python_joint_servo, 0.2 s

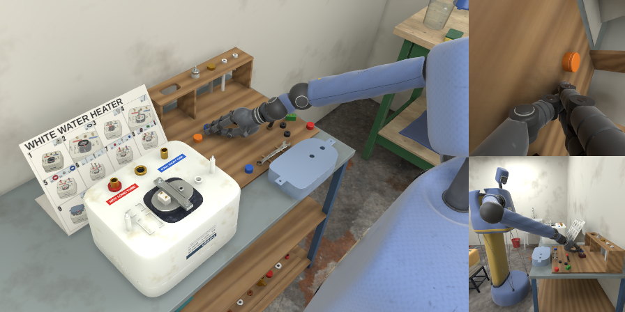R joints 76 61 -104 100 -13 -10 84, 898 -314 18, 65 43 -63, 53 34 78, 0, tips 0 21 173, 15 27 191, -15 28 192. Torso joints 705. Base. Camera -12 527 1113, 50 -52 -70, -67 -74 7
arm.servo_j([1.332, 1.064, -1.819, 1.742, -0.234, -0.172, 1.464])
arm.gripper.move(0.000)
arm.move_thumb(0.000, 0.021, 0.173)
arm.move_index(0.015, 0.027, 0.191)
arm.move_middle(-0.015, 0.028, 0.192)
torso.move(0.705)
base.move(0.000, 0.000, 0.000)

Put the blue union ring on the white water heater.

arm.servo_j([1.356, 1.081, -1.808, 1.766, -0.275, -0.171, 1.482])
arm.move_thumb(0.000, 0.044, 0.153)
arm.move_index(0.015, 0.021, 0.191)
arm.move_middle(-0.015, 0.017, 0.191)
